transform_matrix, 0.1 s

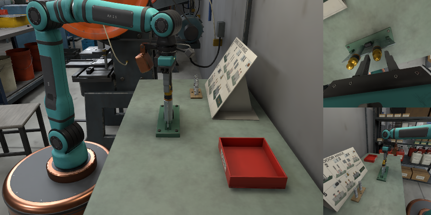R 593 -227 170, 0 0 -100, -16 -99 0, 42. Camera 609 -1116 498, -4 91 -42, 100 4 -2
matrix: 0.987 -0.159 0.000 0.593 -0.159 -0.987 0.004 -0.227 -0.001 -0.004 -1.000 0.170; gripper: 0.042

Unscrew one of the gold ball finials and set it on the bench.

matrix: 0.987 -0.161 0.001 0.593 -0.161 -0.987 0.006 -0.227 0.000 -0.006 -1.000 0.156
